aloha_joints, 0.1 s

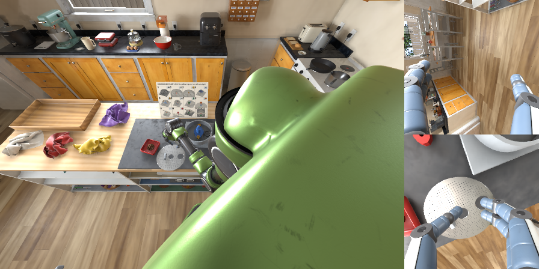R joints 16 3 100 17 -76 146, 502 -323 109, -13 -5 -99, -94 -30 14, 29, tips 0 -24 145, 12 23 147, -12 23 147. L joints 30 -17 140 0 -107 0, 408 408 266, 71 41 -57, -49 -28 -82, 126, tips 0 75 145, 12 -74 147, -12 -74 147. Torso joints 768. Base. Head -54 56. Camera 74 -58 922, 33 -45 -83, -81 -59 0
[0.519, -0.305, 2.439, -0.002, -1.866, 0.005, 1.00, 0.000, 0.075, 0.145, 0.012, -0.074, 0.147, -0.012, -0.074, 0.147, 0.285, 0.054, 1.750, 0.304, -1.333, 2.546, 0.23, 0.000, -0.024, 0.145, 0.012, 0.023, 0.147, -0.012, 0.023, 0.147, 0.768, 0.000, 0.000, 0.000, -0.938, 0.974]

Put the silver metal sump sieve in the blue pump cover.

[0.519, -0.305, 2.438, -0.002, -1.866, 0.004, 1.00, 0.000, 0.075, 0.145, 0.012, -0.074, 0.147, -0.012, -0.074, 0.147, 0.163, 0.108, 1.661, 0.330, -1.365, 2.452, 0.23, 0.000, -0.023, 0.145, 0.012, 0.023, 0.147, -0.012, 0.022, 0.147, 0.768, 0.000, 0.000, 0.000, -0.937, 0.974]
